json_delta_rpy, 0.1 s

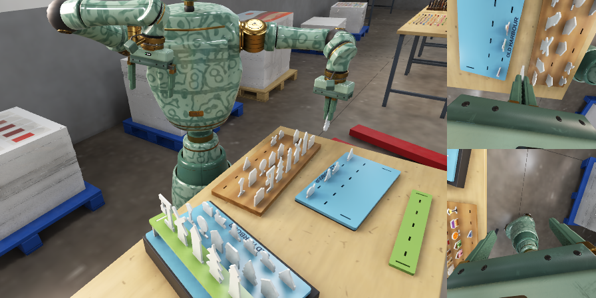R 438 -105 312, 2 -16 -99, -28 -95 15, 110. L 410 451 186, -1 -1 -100, -67 -74 2, 3. Base. Camera 1323 88 627, -86 1 -52, 3 100 -3

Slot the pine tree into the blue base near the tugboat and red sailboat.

{"left": {"position": {"x": 13.1, "y": 17.2, "z": -5.0}, "rotation": {"roll": 0.2, "pitch": 0.0, "yaw": -0.4}, "grip": 0.00}}
